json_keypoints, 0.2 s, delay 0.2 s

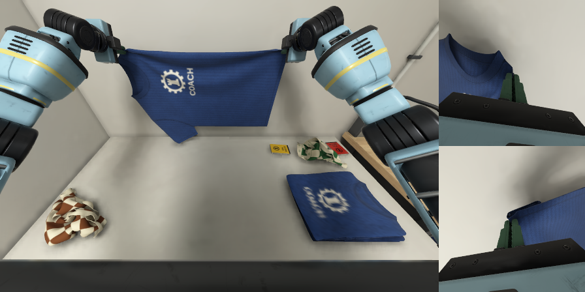R 763 -252 1350, 94 1 -34, -34 -1 -94, 3. L 760 378 1348, 94 2 -34, 34 -1 94, 3. Base. Head 0 42. Camera 95 0 1449, 74 0 -67, 0 -100 0
{"right": {"points": [650.7, -253.1, 1390.5, 767.5, -251.7, 1360.6, 759.5, -252.0, 1338.6]}, "left": {"points": [647.1, 375.0, 1388.8, 763.9, 377.7, 1359.0, 756.0, 377.9, 1337.2]}, "base": [0.0, 0.0, 0.000], "head": [0.001, 0.732]}

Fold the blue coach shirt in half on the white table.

{"right": {"points": [614.1, -253.9, 1363.4, 727.2, -252.5, 1321.9, 718.2, -252.7, 1302.7]}, "left": {"points": [610.4, 374.5, 1361.8, 723.3, 377.3, 1320.1, 714.8, 377.4, 1302.0]}, "base": [-0.1, 0.0, 0.000], "head": [-0.001, 0.732]}
